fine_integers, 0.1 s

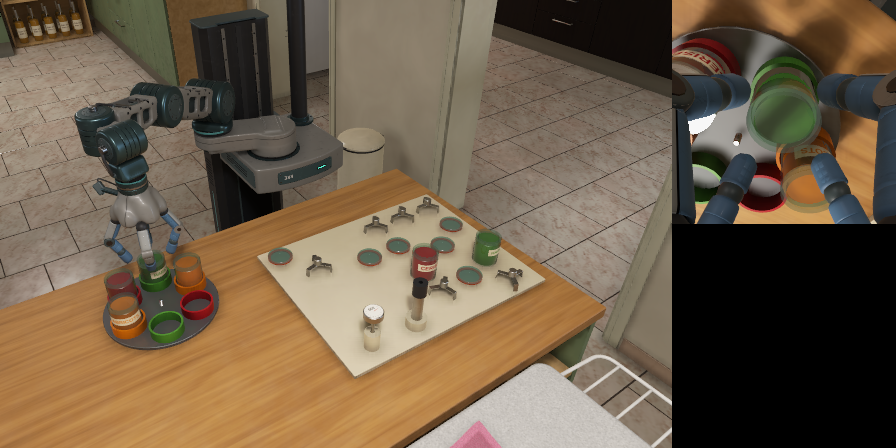R 377 -478 97, 0 0 -100, 24 97 0, 69, tips 0 -44 157, 44 0 158, 0 44 158, -44 0 157. Base. Camera 1382 -676 847, -67 46 -58, 56 83 0
37719,-47784,9706,3850,31158,24,6894,0,-4408,15743,4404,0,15780,0,4386,15766,-4404,0,15734,0,0,0

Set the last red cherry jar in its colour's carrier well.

38689,-46103,13117,4189,31116,22,7181,0,-4560,15741,4529,0,15773,0,4566,15764,-4576,0,15731,9,-1,-1
